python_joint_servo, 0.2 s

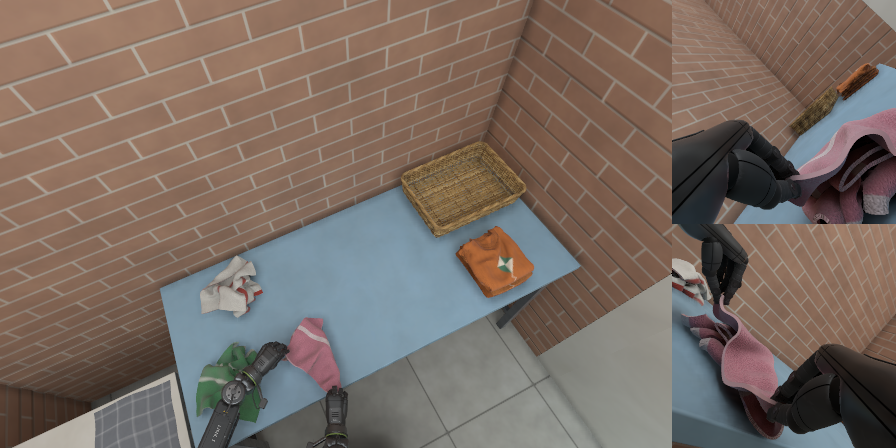R joints -6 0 -61 97 -76 -65 79, 375 78 43, 61 -2 -79, 79 -3 61, 0, tips 13 32 105, 17 41 105, 5 42 107, -10 39 103, -23 40 92. L joints -2 45 -17 98 -62 24 100, 499 224 79, 48 -42 -77, -58 51 -63, 0, tips 13 -32 105, 19 -42 105, 5 -41 107, -10 -38 102, -23 -40 92. Torso joints 777. Base. Camera 190 -17 1328, 53 4 -85, -5 -100 -7
right.servo_j([-0.111, 0.008, -1.072, 1.698, -1.331, -1.135, 1.371])
right.gripper.move(0.000)
right.move_thumb(0.013, 0.032, 0.105)
right.move_index(0.017, 0.041, 0.105)
right.move_middle(0.005, 0.042, 0.107)
right.move_ring(-0.010, 0.039, 0.103)
right.move_little(-0.023, 0.040, 0.092)
left.servo_j([-0.039, 0.792, -0.296, 1.707, -1.082, 0.416, 1.740])
left.gripper.move(0.000)
left.move_thumb(0.013, -0.032, 0.105)
left.move_index(0.019, -0.042, 0.105)
left.move_middle(0.005, -0.041, 0.107)
left.move_ring(-0.010, -0.038, 0.102)
left.move_little(-0.023, -0.040, 0.092)
torso.move(0.777)
base.move(0.000, 0.000, 0.000)

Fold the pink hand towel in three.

right.servo_j([-0.111, 0.008, -1.071, 1.704, -1.329, -1.135, 1.365])
right.move_thumb(0.017, 0.062, 0.090)
right.move_index(0.016, 0.026, 0.098)
right.move_middle(0.004, 0.030, 0.100)
right.move_ring(-0.010, 0.039, 0.102)
left.servo_j([-0.037, 0.797, -0.300, 1.712, -1.085, 0.411, 1.747])
left.move_thumb(0.016, -0.062, 0.091)
left.move_index(0.016, -0.026, 0.098)
left.move_middle(0.004, -0.030, 0.101)
left.move_little(-0.024, -0.040, 0.092)
